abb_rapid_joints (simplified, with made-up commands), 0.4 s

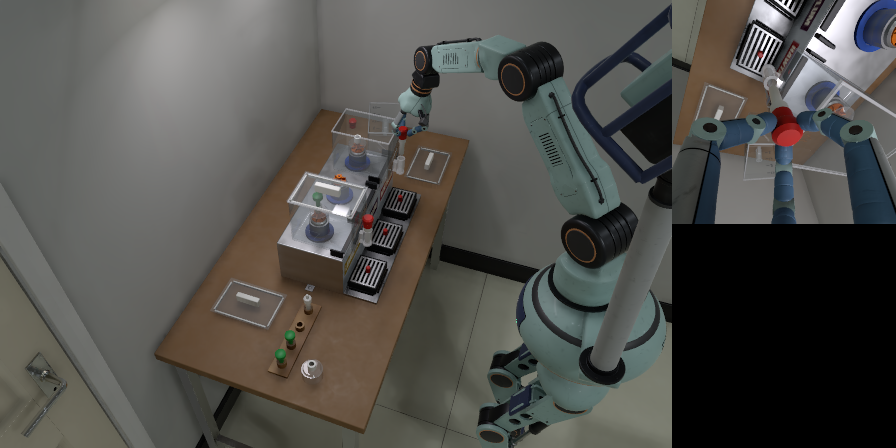R joints 38 37 78 14 51 -46, 521 -361 1038, 23 -1 -97, 97 0 23, 23, tips 0 -16 143, 16 13 146, -19 11 146. Torso joints 308. Base. Camera 194 987 2078, 26 -64 -72, -93 -36 -2
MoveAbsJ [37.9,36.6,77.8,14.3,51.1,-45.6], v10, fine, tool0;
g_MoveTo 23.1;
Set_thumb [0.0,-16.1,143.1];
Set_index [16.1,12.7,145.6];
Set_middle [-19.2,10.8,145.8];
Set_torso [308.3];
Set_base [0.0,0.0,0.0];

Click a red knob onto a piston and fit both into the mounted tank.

MoveAbsJ [37.9,36.5,78.8,14.7,49.8,-45.9], v10, fine, tool0;
g_MoveTo 7.6;
Set_thumb [0.0,4.8,130.7];
Set_index [-10.8,-4.7,128.0];
Set_middle [9.0,-4.6,128.6];
Set_base [-0.1,-0.1,0.0];
